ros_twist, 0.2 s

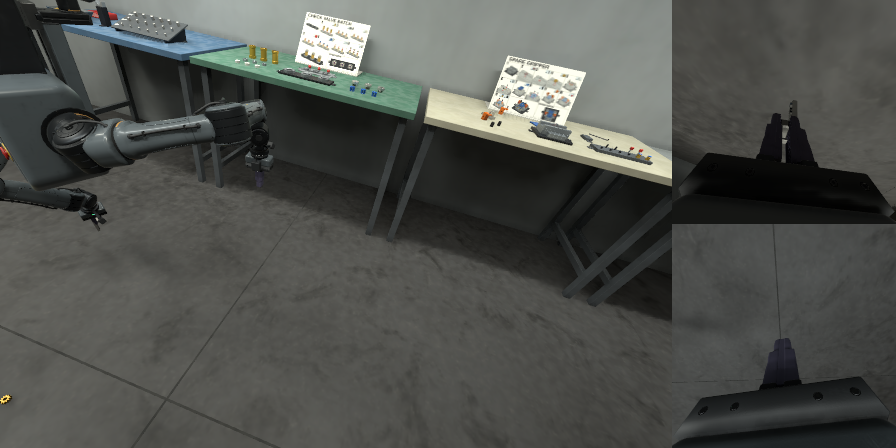R 516 -294 594, 0 0 -100, 51 -86 0, 0. L 74 417 177, 10 42 -90, -99 11 -6, 12. Base. Camera -115 -1084 1232, 66 41 -63, 62 -76 16

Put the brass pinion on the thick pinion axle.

right_twist: {linear: {x: 0.000, y: 0.000, z: 0.000}, angular: {x: 0.00, y: 0.00, z: 0.00}}
right_gripper: {position: 0.000}
left_twist: {linear: {x: 0.000, y: 0.000, z: 0.000}, angular: {x: 0.00, y: 0.00, z: 0.00}}
left_gripper: {position: 0.000}
cmd_vel: {linear: {x: 0.000, y: 0.000}, angular: {z: -0.63}}
